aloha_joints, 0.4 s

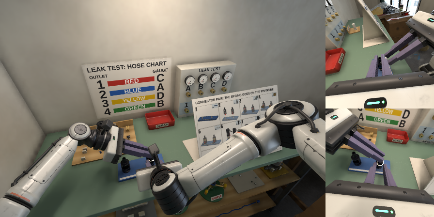R joints 82 24 -115 117 -162 82 -69, 513 -66 67, 78 3 -63, 4 -100 0, 24. L joints 49 11 -42 59 92 -73 -73, 549 -61 83, -6 -86 -51, -100 7 0, 12. Torso joints 391. Base. Camera 156 -20 558, 80 -19 -56, -23 -97 0
[0.861, 0.193, -0.725, 1.029, 1.610, -1.272, -1.278, 0.09, 1.432, 0.416, -2.014, 2.044, -2.827, 1.423, -1.205, 0.19, 0.391, 0.000, 0.000, 0.000]

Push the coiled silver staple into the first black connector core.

[0.861, 0.193, -0.725, 1.029, 1.610, -1.272, -1.278, 0.07, 1.431, 0.415, -2.014, 2.046, -2.828, 1.426, -1.203, 0.14, 0.391, 0.000, 0.000, 0.000]
